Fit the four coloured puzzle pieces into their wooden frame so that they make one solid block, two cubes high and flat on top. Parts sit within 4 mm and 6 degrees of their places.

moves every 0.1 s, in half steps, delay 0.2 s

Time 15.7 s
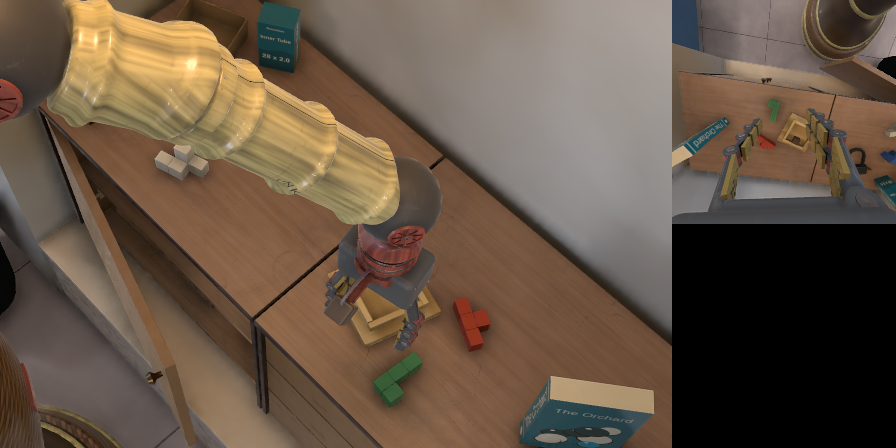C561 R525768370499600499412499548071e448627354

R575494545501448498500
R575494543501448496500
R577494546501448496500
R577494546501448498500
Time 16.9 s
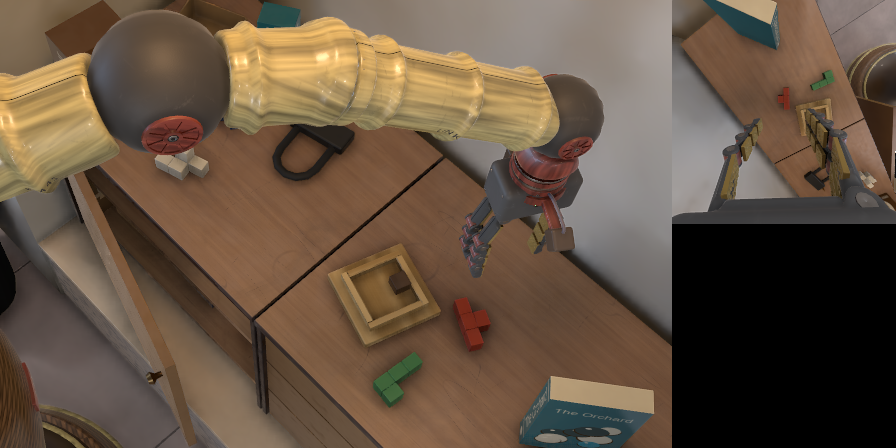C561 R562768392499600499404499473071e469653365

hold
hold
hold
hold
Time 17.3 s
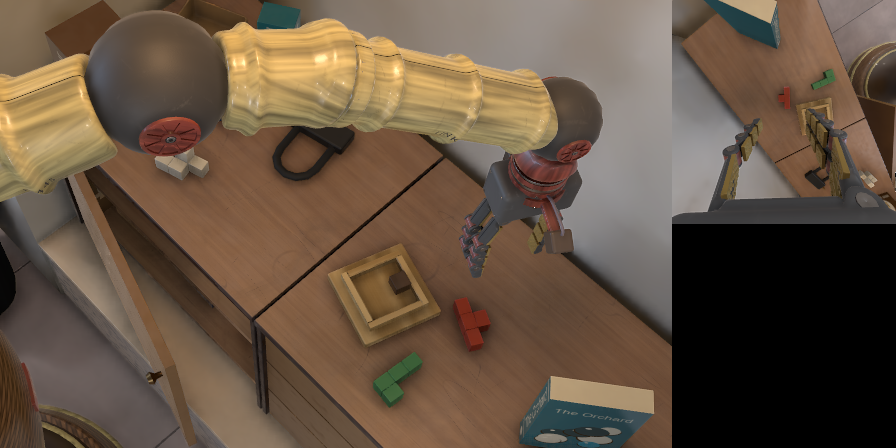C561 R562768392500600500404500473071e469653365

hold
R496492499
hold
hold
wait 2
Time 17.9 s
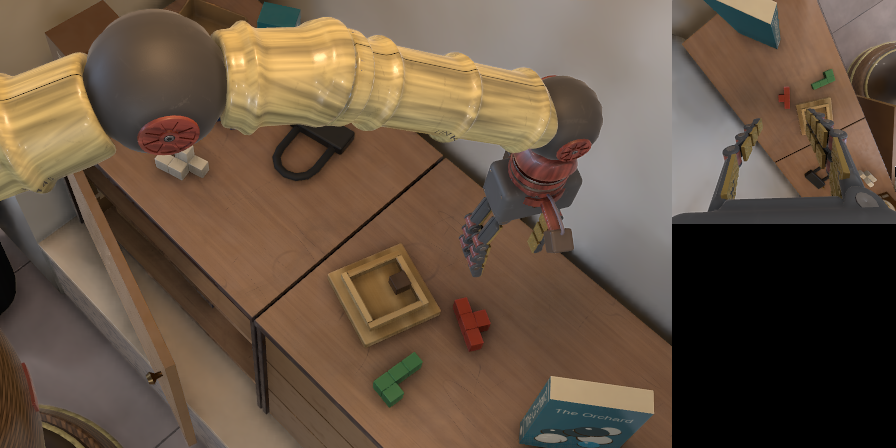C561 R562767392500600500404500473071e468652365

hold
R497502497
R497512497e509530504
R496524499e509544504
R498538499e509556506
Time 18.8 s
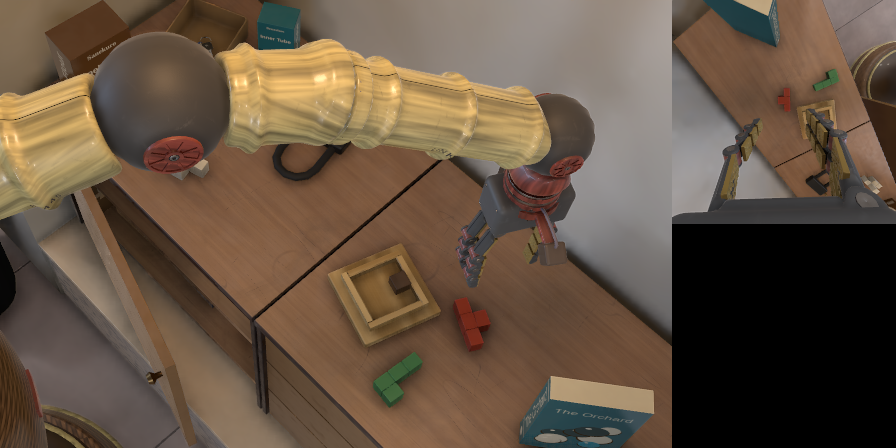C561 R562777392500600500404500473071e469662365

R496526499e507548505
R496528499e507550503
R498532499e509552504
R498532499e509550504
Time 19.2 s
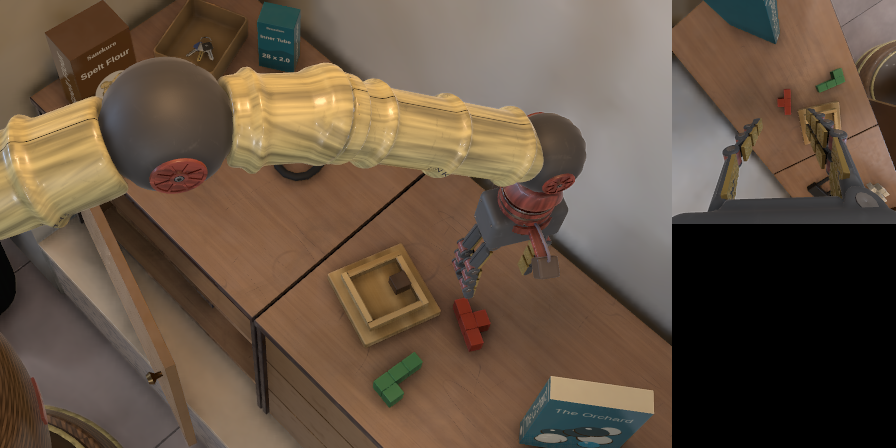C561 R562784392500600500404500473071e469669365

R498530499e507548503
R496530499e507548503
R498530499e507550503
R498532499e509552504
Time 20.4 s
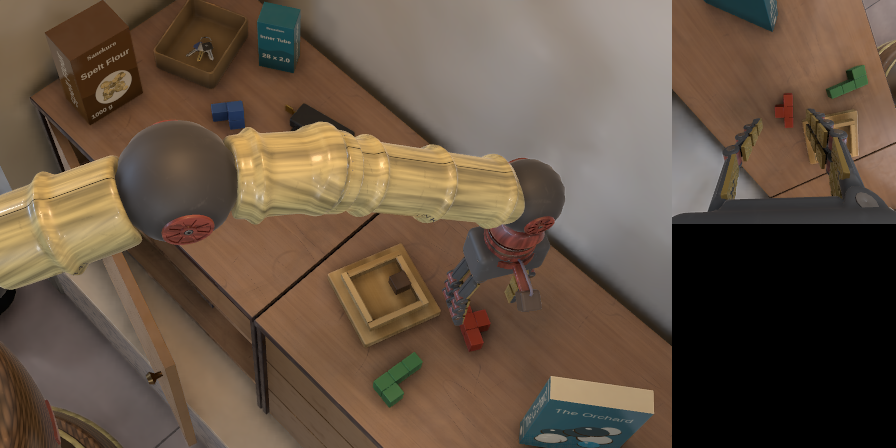C561 R562806392500600500404500473071e469691365

R498518499e505542504
R498504499
hold
hold
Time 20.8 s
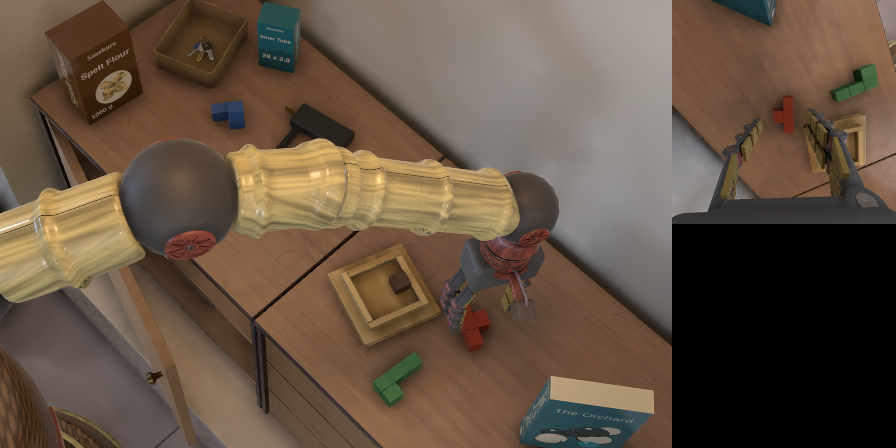C561 R562812392500600500404500473071e468697365

hold
hold
R498502499500500500479
R498504499
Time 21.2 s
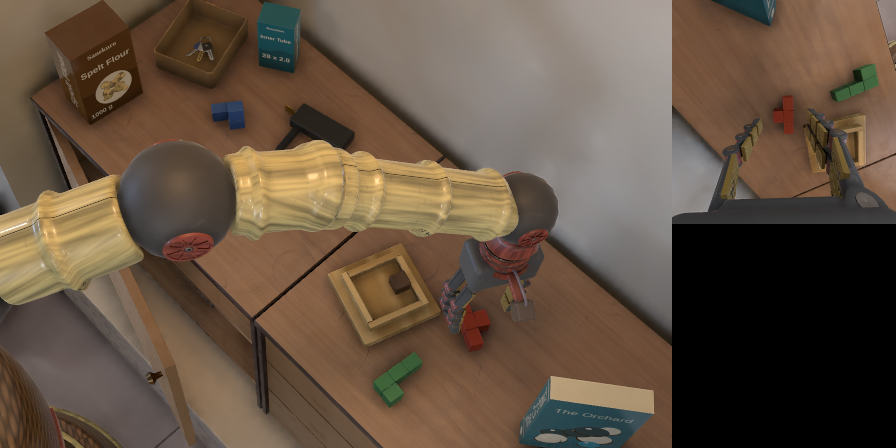C561 R562811392500600500404500473071e469696365

R499512502
R499518502
R499524502498500499500
R499526502
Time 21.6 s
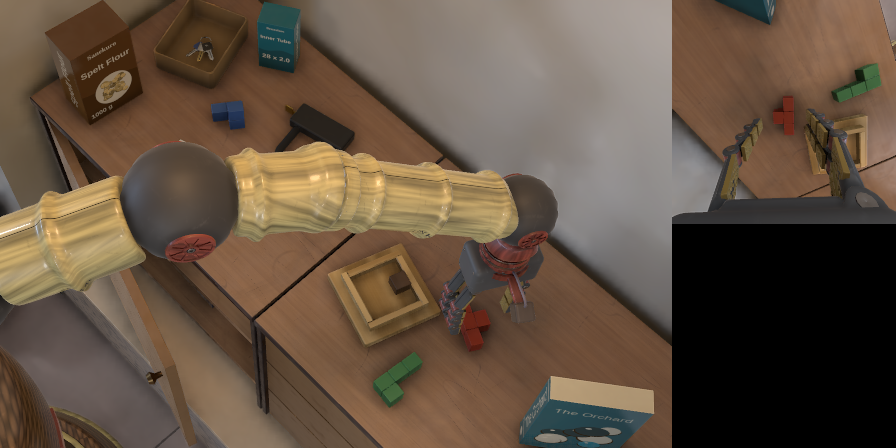C561 R562814392500600500404500473069e469698365

R497524501
R498522499
R500516500
R498512499500500500482
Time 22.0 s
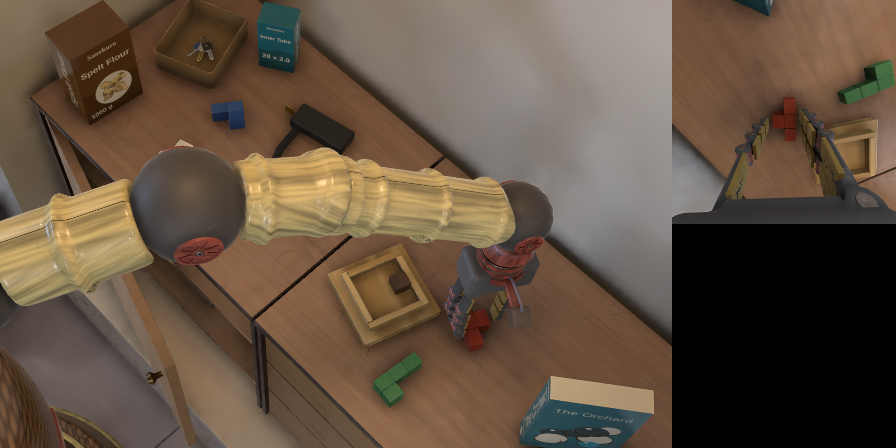C561 R562819392500600499404500473050e470701366

R498506499
R498502499
hold
hold
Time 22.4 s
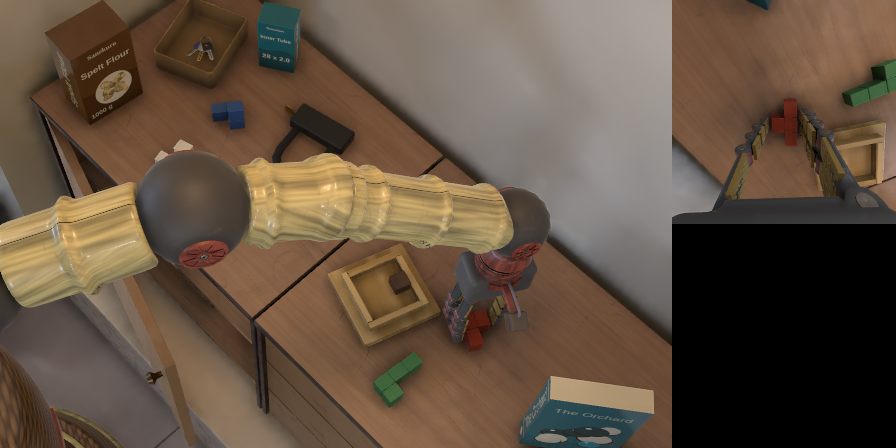C561 R562823393500600499404500473050e471703366

hold
hold
hold
R498496499500500500493
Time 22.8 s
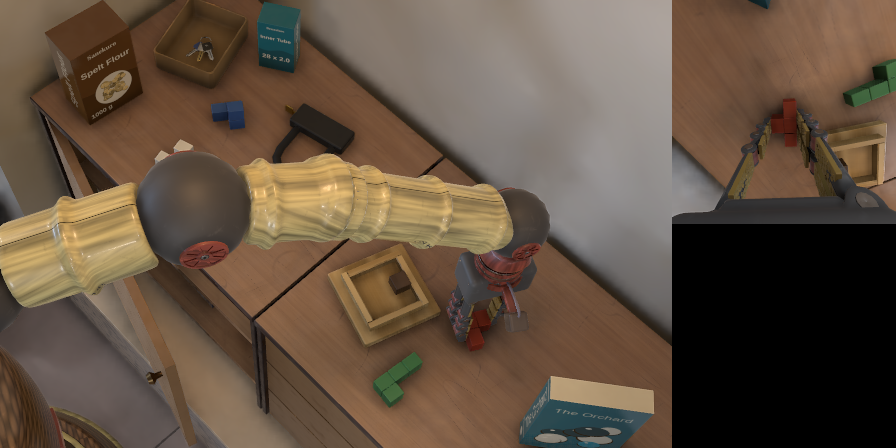C561 R562823393500600499404500473038e471703366

R498496499500500500504
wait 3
R498490499
R496478499
R491466501501502498500
R472452510501508498500
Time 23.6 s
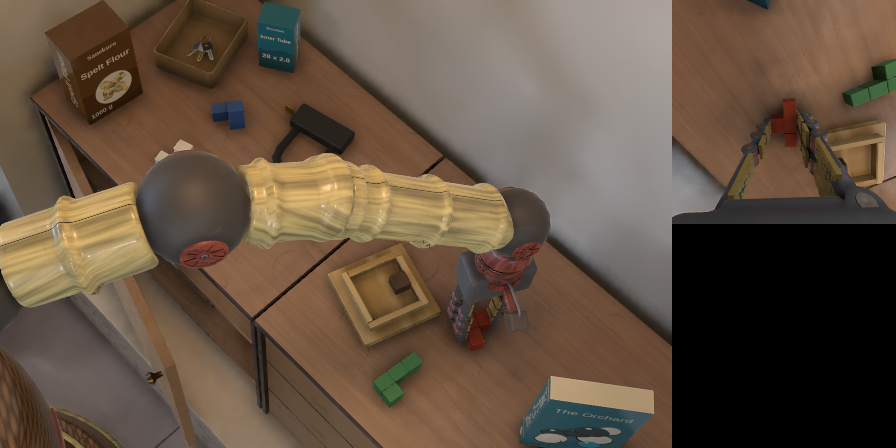C561 R562821393500600499404500473038e471702366

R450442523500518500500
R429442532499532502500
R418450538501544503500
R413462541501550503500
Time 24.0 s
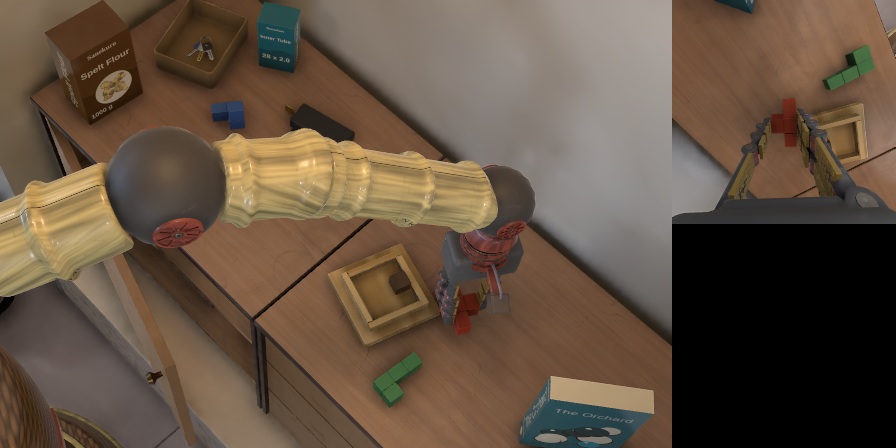C561 R555812396501600500402501482038e466694367

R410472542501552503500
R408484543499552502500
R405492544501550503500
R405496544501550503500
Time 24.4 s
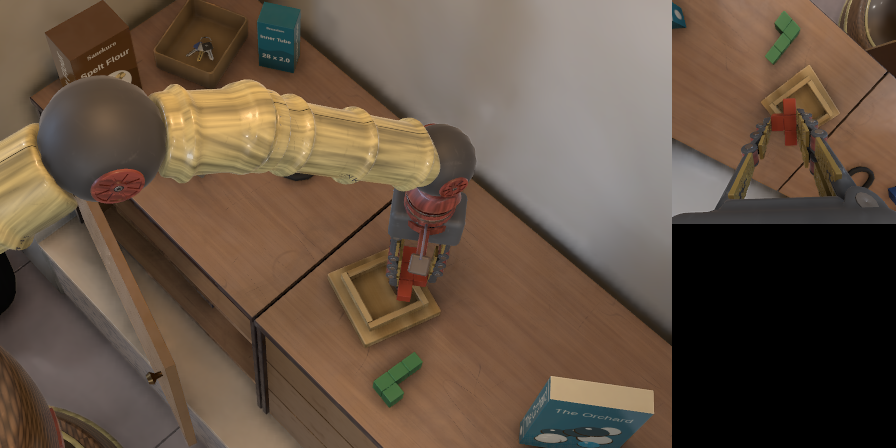C561 R534805406501600500403501524038e450677371

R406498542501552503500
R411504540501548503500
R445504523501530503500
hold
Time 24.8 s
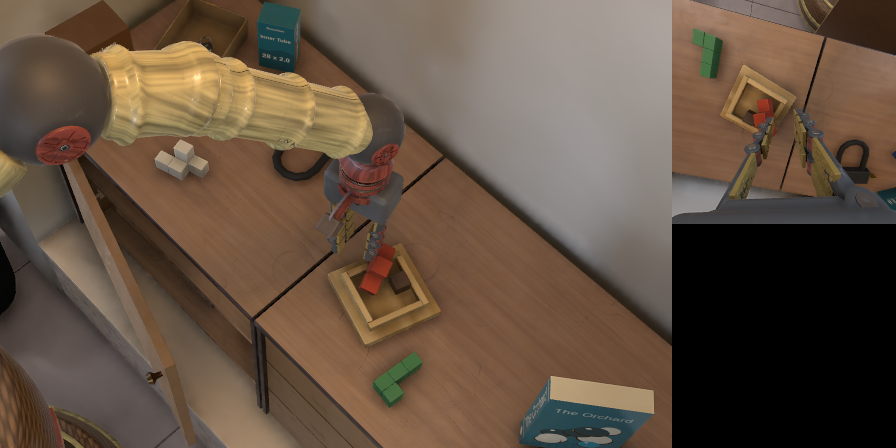C561 R514805415501600500418501557032e440670375

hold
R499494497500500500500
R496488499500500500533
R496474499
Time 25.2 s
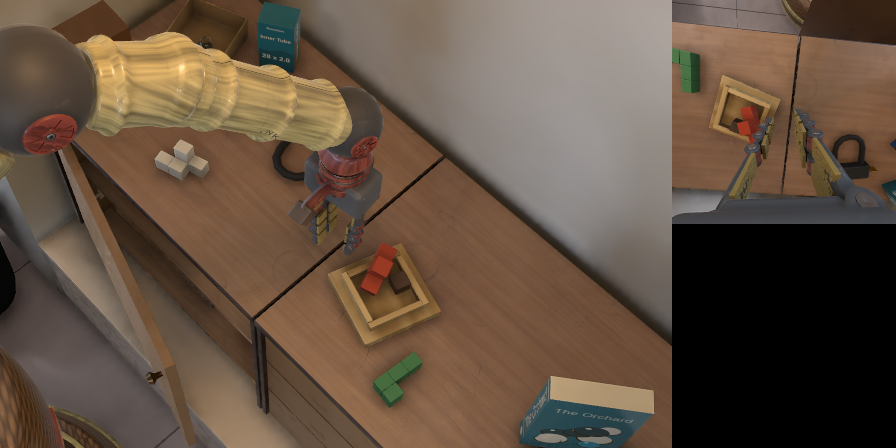C561 R512806416500600500421500561032e439670375

R504462495502498501500
R526462483509490506500
R553472469516480513500
R573486458524470520500
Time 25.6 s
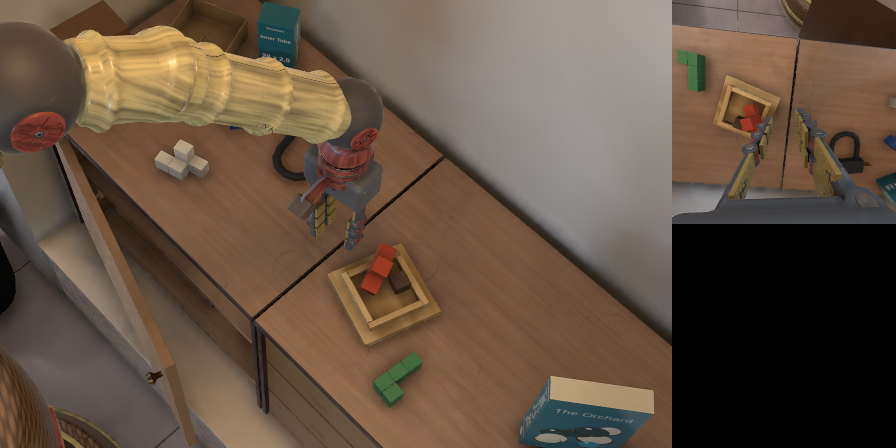C561 R513799415499600502419498559044e438668373

R577496458530466521500
R562508464526474517500
R542516476516484509500
R517514490
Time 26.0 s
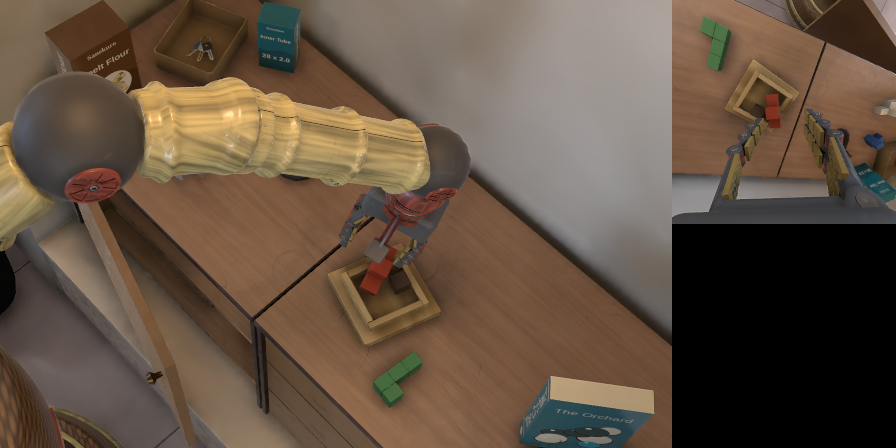C561 R529799407482597518411476538065e453678365

R501506496
R497500501
hold
hold
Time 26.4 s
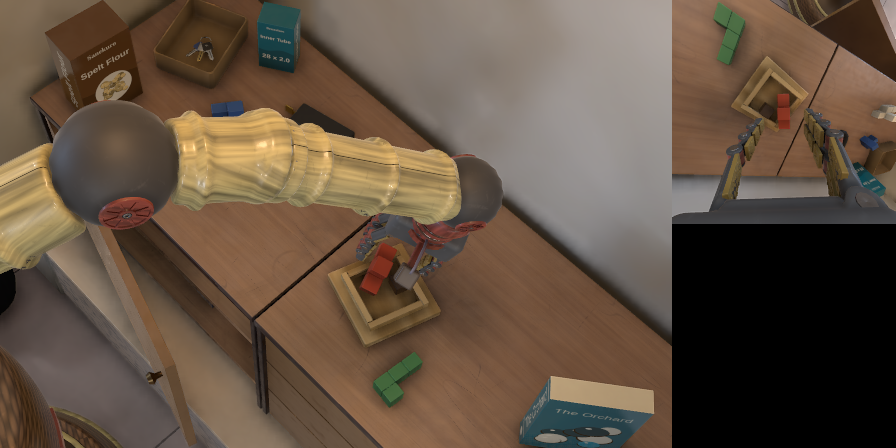C561 R531801406480596520410474535065e456681364

hold
R496500499500500500470
R496504500
R496512500499500502500
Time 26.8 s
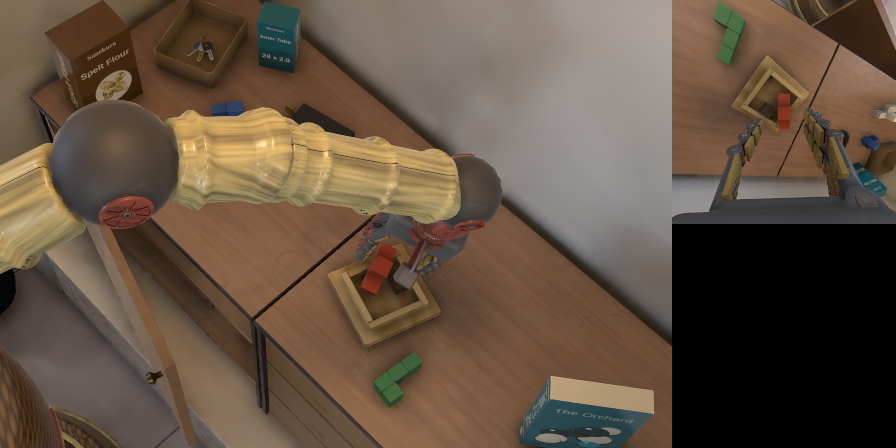C561 R531802406480596520410474535065e457681364

R495516502
R495520502497500501500
R494520504
R494522504500502500500
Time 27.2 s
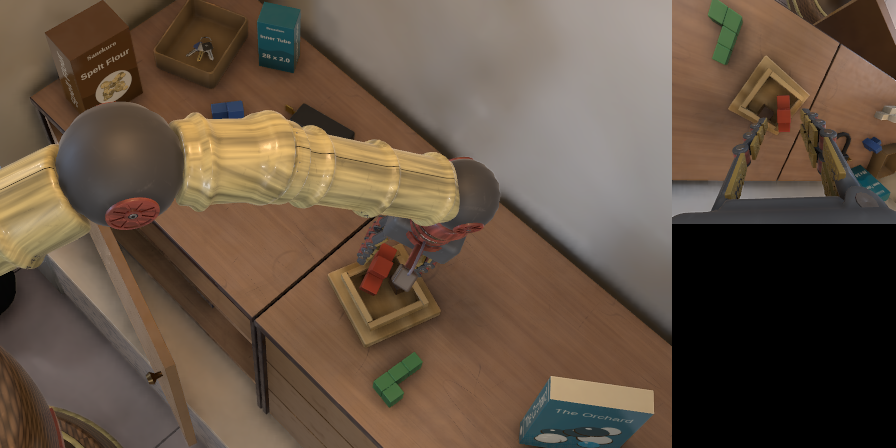C561 R530806407479596519410474535045e458683366

R495520502
R495516502
R495510502500500500482
R496506500
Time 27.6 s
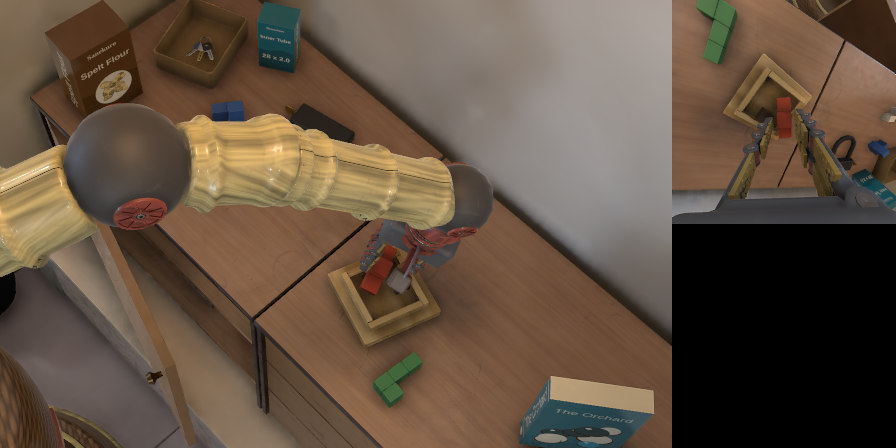C561 R529811408479596519411474536035e459685366

hold
hold
hold
hold
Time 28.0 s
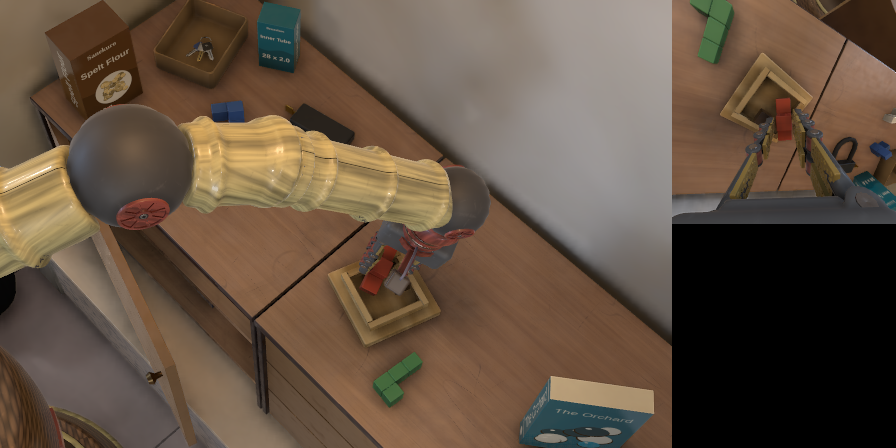C561 R529812408479596519411473536024e459686367

hold
R498498499500500500493
R498498499500500500504
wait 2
R499494497
R499490497
R498480499
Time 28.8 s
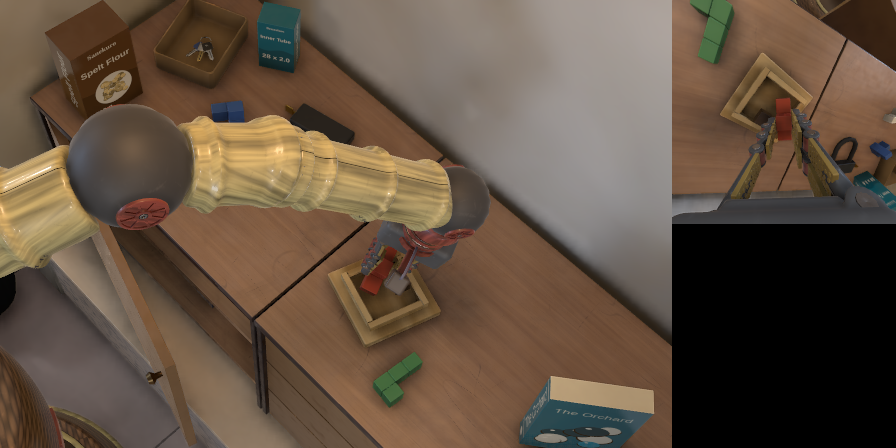C561 R529812408479596519411474536023e459686367

R498466499500498500500
R499446497499494497500
R497434497498488495500
R494448493494474487500
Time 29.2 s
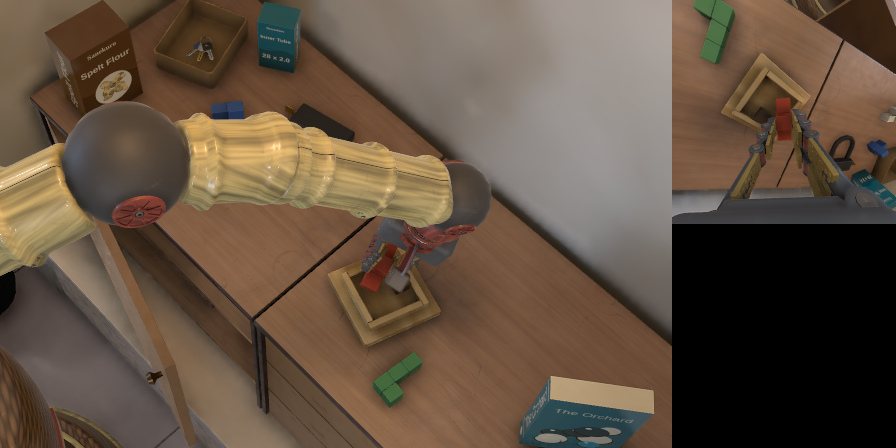C561 R529807408479596518410474535023e457682366

R489478489490458481500
R486500486489450478500
R489506485487448480500
R485508483486448481500
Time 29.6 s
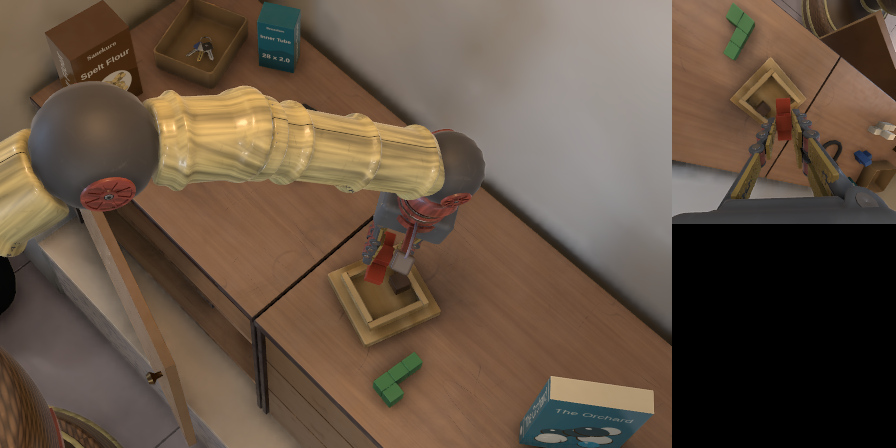C561 R528799407486599510402485514023e450676368

R486508481483448483500
R486508481483450484500
R488512482481452488500
R492520488486466492500
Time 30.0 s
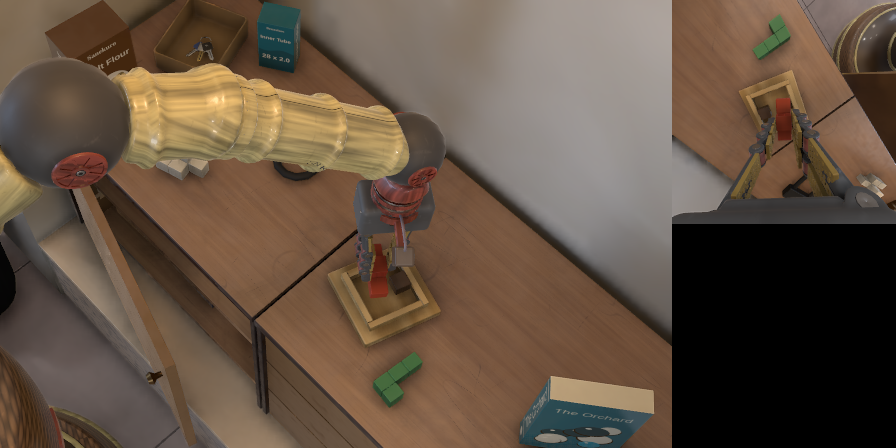C561 R525801404497600498402497481023e446673370

R497526492493482495500
R498520495496492499500
R499506497
R498498499
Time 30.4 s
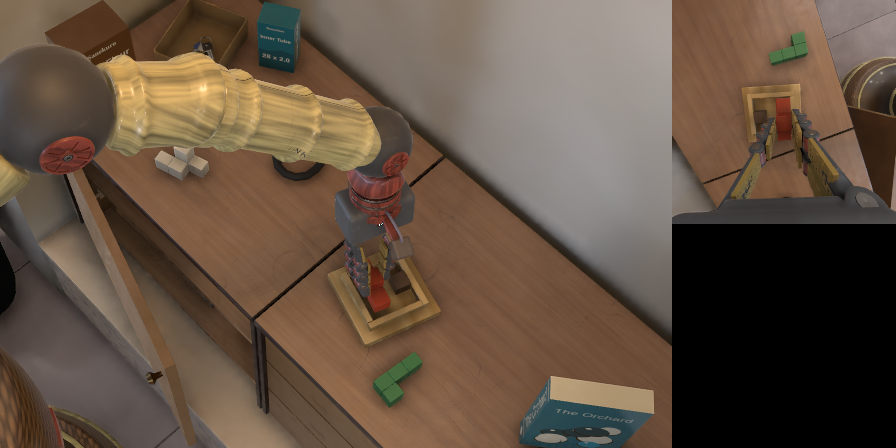C561 R524807401505599488410500456023e444673372

hold
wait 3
R501498498
hold
hold
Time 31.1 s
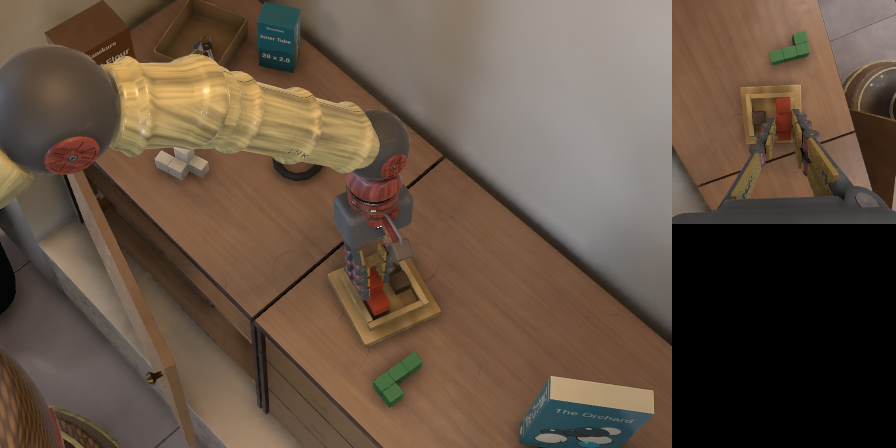C561 R524807401505599488410499456023e444673373

R500496496
hold
R499496497
hold
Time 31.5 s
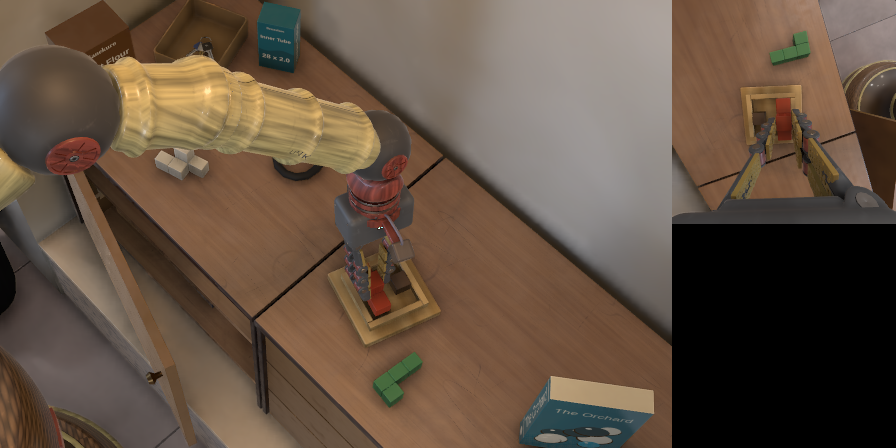C561 R524807401505599488410499456023e444674373

R500500500
R500506500503500499500
R497508501
R498506499
R498506499
R499508497
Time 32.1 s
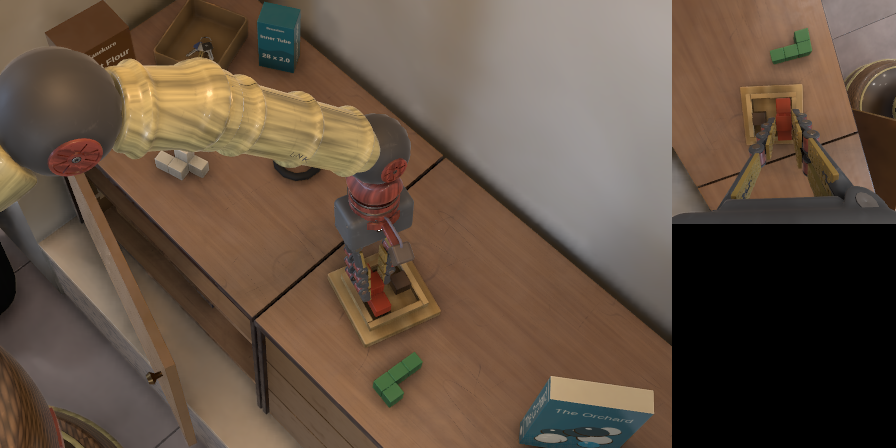C561 R524809402506599489410500456023e445674373

R499508497
R499508497
R496508499
R496506499
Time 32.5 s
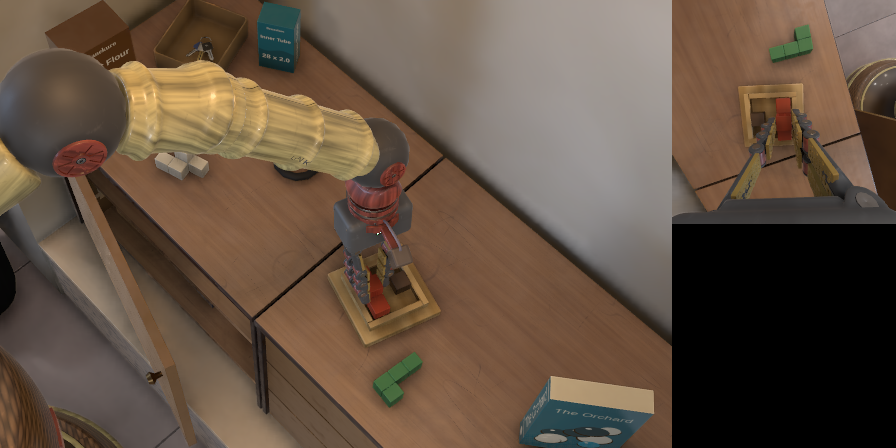C561 R524812402506599489410500456023e445676373

R499504497
R499504497
hold
hold
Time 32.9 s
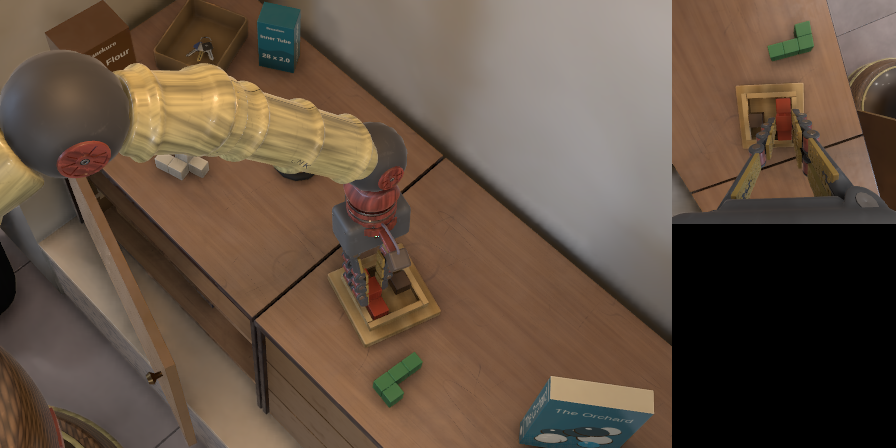C561 R524814402506599489410500456023e446676373

R499498497500500500511
hold
hold
hold
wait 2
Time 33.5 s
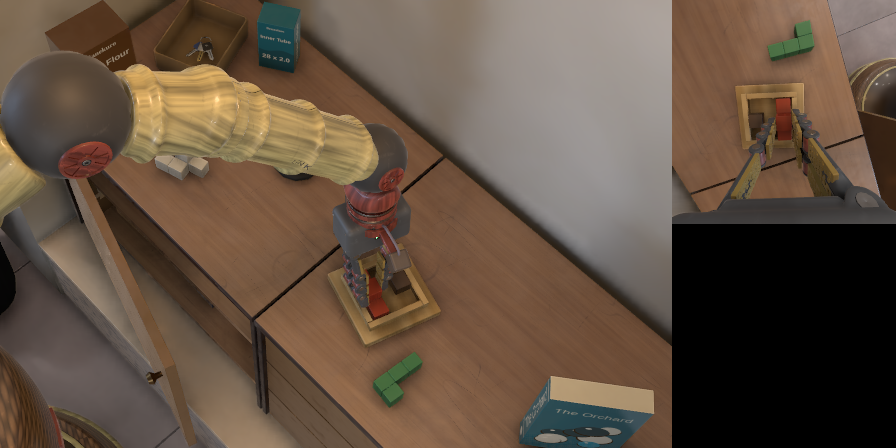C561 R524814402506599488410500456025e446676374

hold
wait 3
R498494499
R498490499
R496478500
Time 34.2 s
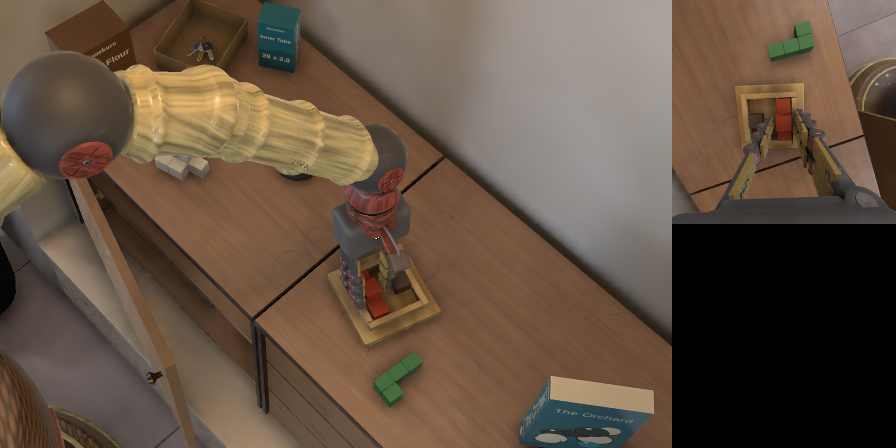C561 R524814402506599488410500456035e446676374

R488466502500502500540
R467458508501510498540
R444458512499522497540
R432468514500536496540
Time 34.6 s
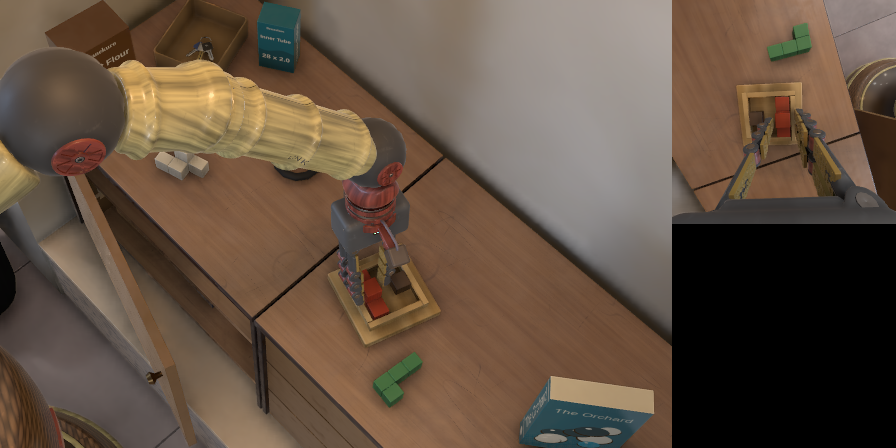C561 R522809402506599488410500457035e442672373

R432478514500548494540
R435488513499554493540
R437490513499556493536
R436492515500556494500
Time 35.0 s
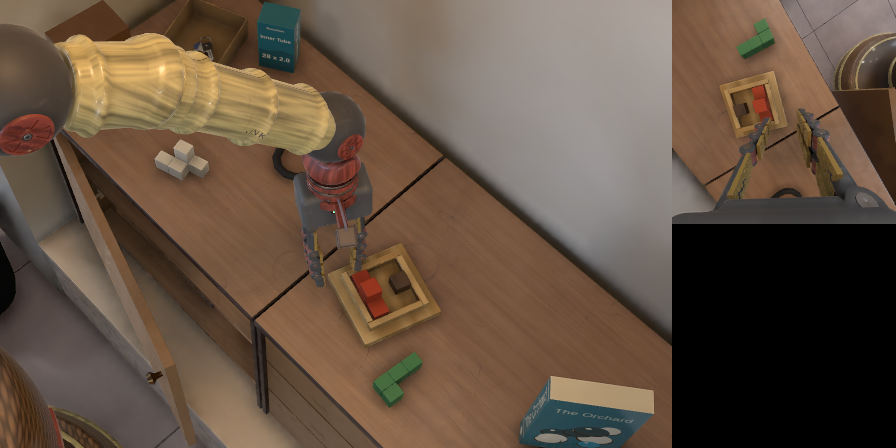C561 R510804405507599487402504480046e434667373

R435492517500554494500
R434494519499554493500
R437494522499554491500
R438494527499556491500
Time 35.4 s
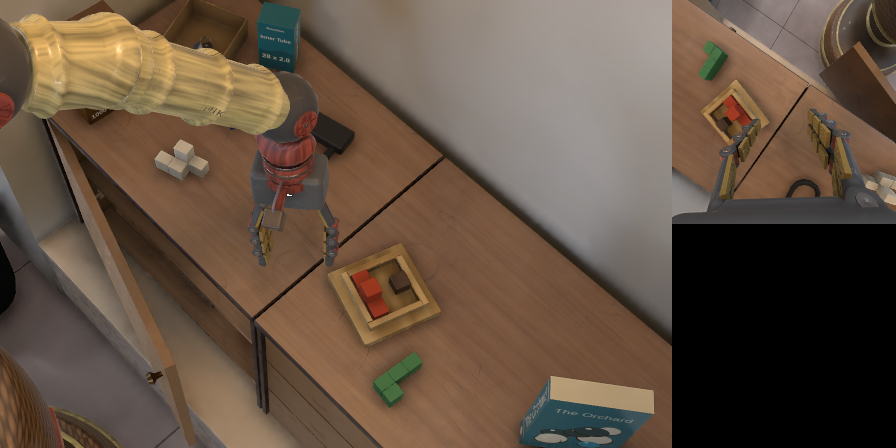C561 R494802409507598483404511525082e424662375

R441494530499556491500
R444496534499554491500
R447496537500554489500
R449494542500554489500
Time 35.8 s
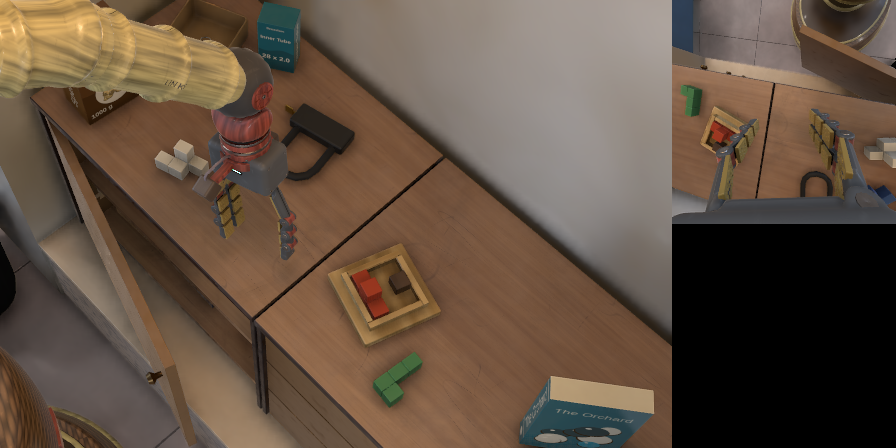C561 R481802416507598479423518561081e418661379

R450496545500554489500
R456498547500554489500
R460498551501554487500
R465496555501554487500
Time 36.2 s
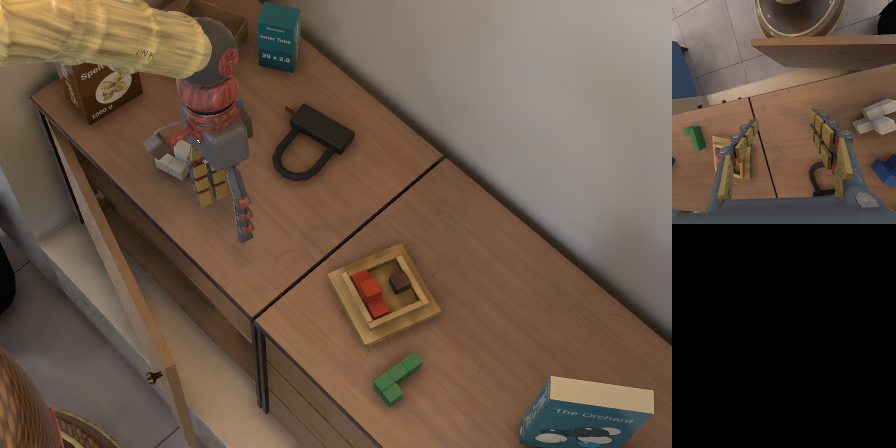C561 R470801425507597476454525586081e414662384

R469496557501554487500
R474498561501552486500
R477498562500552485500
R484498562500552485500
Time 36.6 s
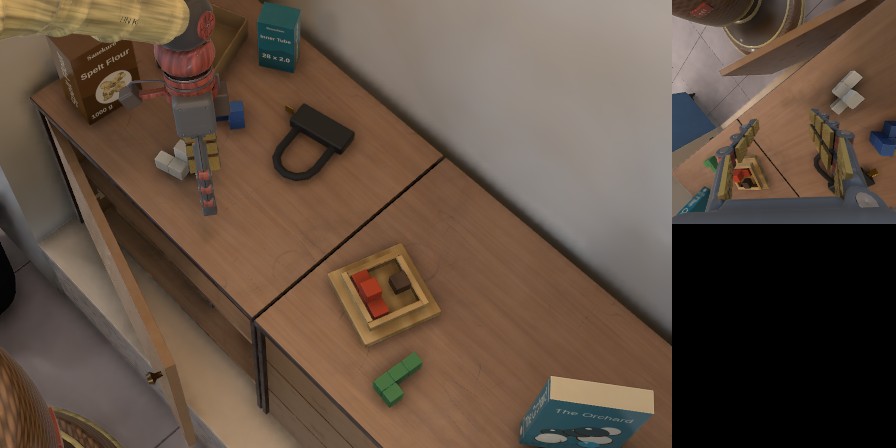C561 R463801438507596473494527596081e412665392

R489500565501554486500
R494502564501554486500
R496502563500552483500
R502502565500552483500
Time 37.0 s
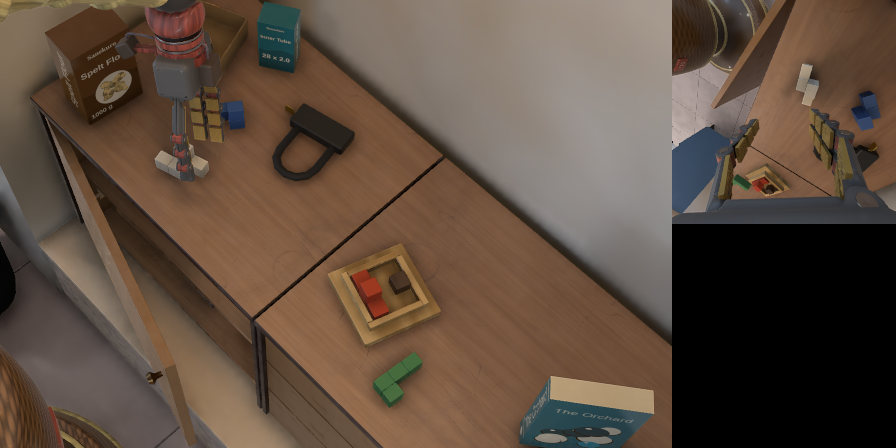C561 R460802452507595470535526590081e412672402

R505504564500552483500
R507506563500552483500
R510506562501550481500
R512506563501550481500
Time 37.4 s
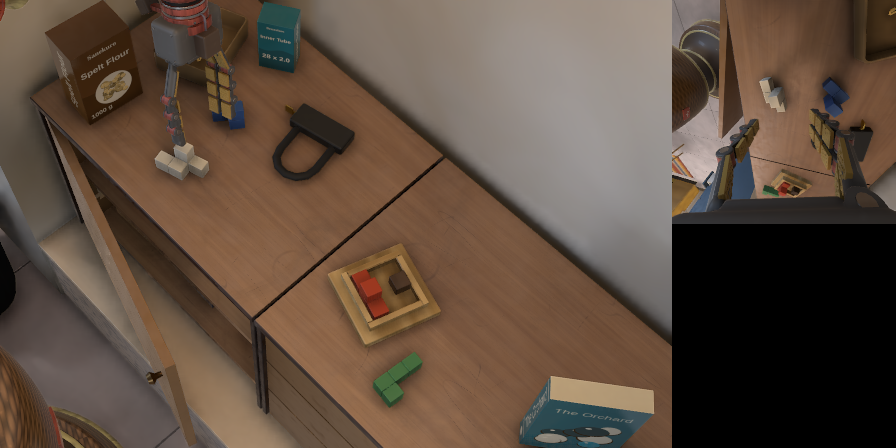C561 R460803464507594467565521573081e414678409

R513506563501552481500
R515510564500550478500
R516512562499546480500
R515516553501532487500
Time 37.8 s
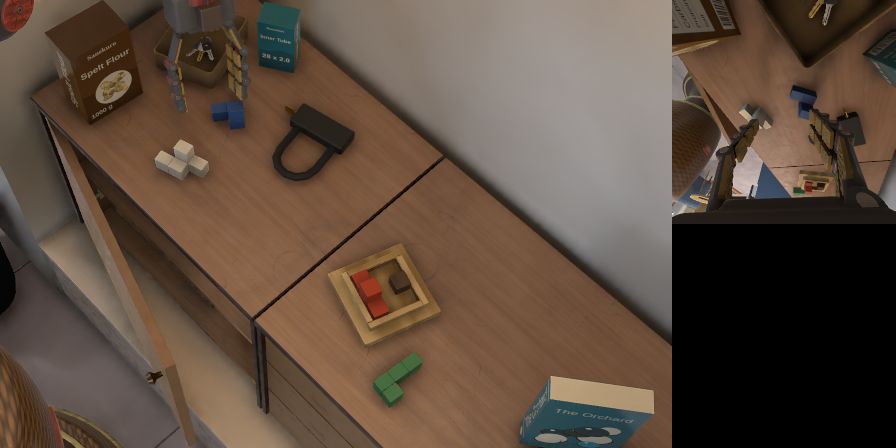C561 R464806480506593464592508538081e417693422

R514520540503516493500
R507516520501506496500
R501506503
hold
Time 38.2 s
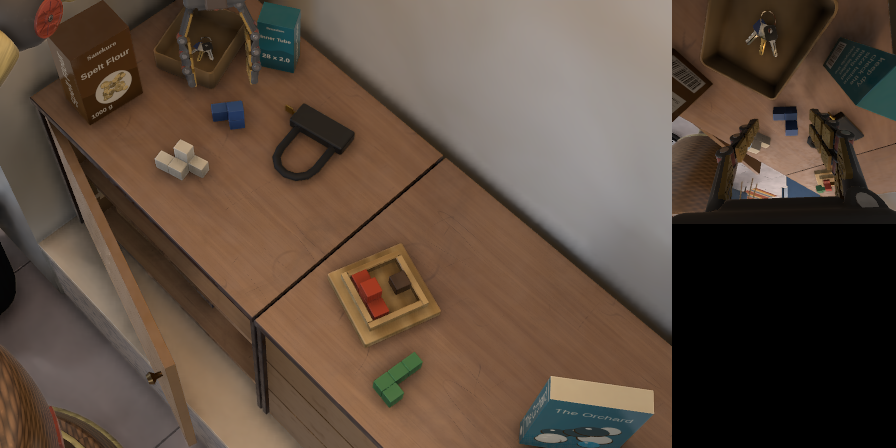C561 R467811491507592462598500518081e419705429

hold
hold
hold
R499500497500500500479
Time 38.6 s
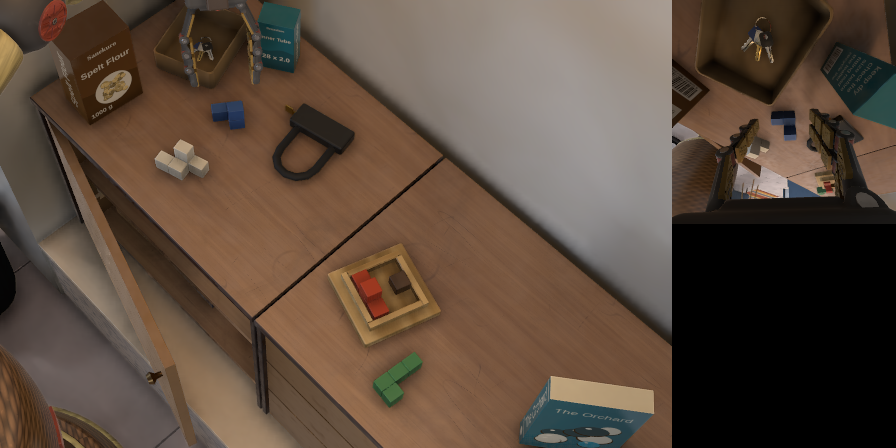C561 R467811491507592462598500518081e419704429

R500504496
R499510493
R497514490
R496518488503500499500
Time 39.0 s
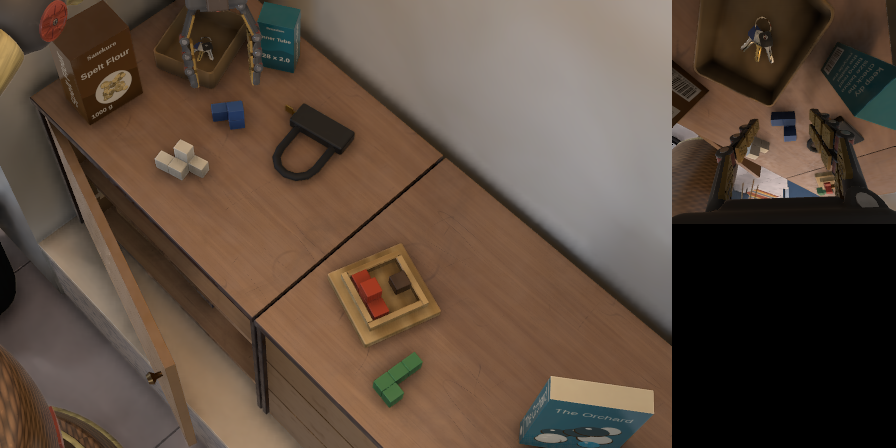C561 R467812491507592462598500518081e419705429

R499520487
R501520487
R500518489
R499514491
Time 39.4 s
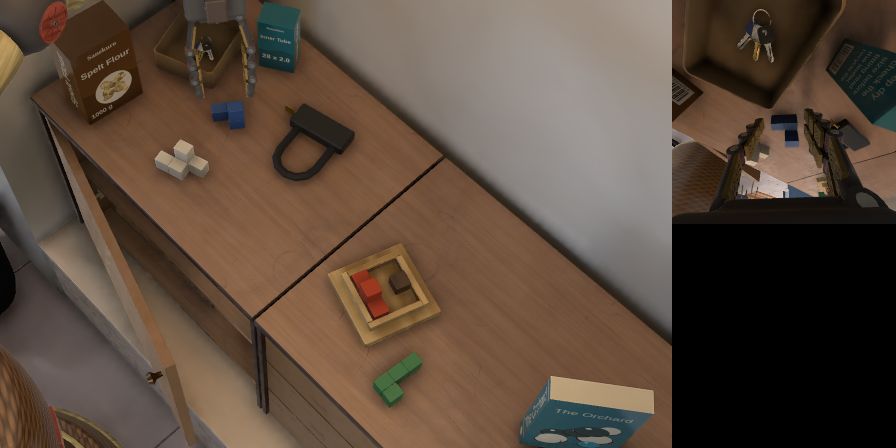C561 R467817489507593463598499518061e419705429

R501510492500500500482
R500504494
R500500496
hold
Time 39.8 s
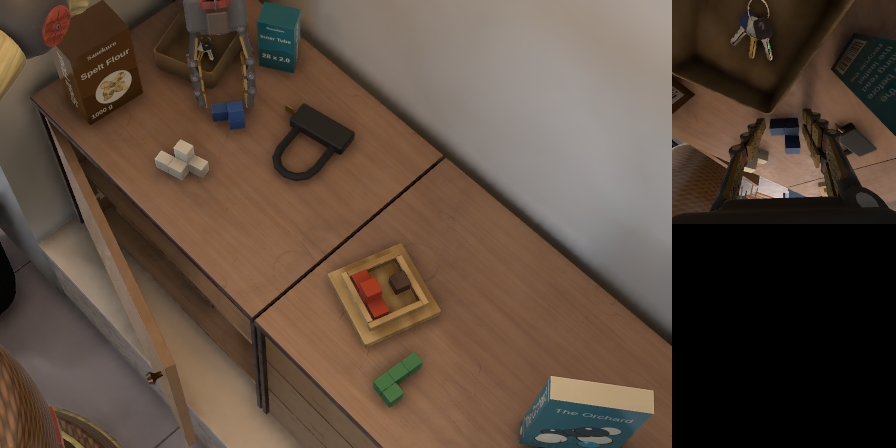C561 R467821487507592463598500518060e420706429

hold
hold
hold
hold
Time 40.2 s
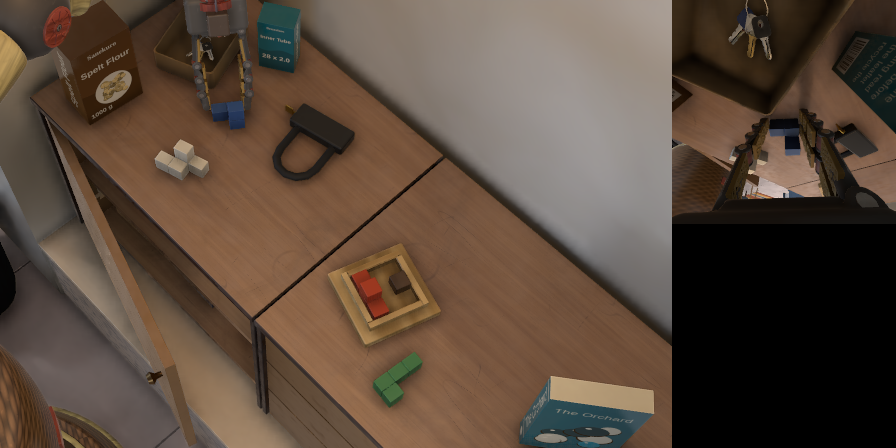C561 R467821487507592463598500518048e420706429

R499496497500500500493
R499496497500500500504
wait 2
R499494497
R499490497
R500478496
R503466493502500501500
